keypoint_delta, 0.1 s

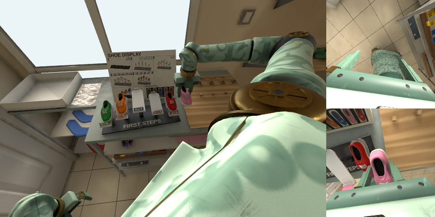R 110 433 474, 0 100 0, 99 0 15, 46. L -354 639 5, 0 100 0, 65 0 76, 110. Base. Head -50 49. Camera 1408, 0 76 65, 100 0 0

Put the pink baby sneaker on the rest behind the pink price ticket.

R447483498509501502488501501 L500500500500500500500500500 B500500500
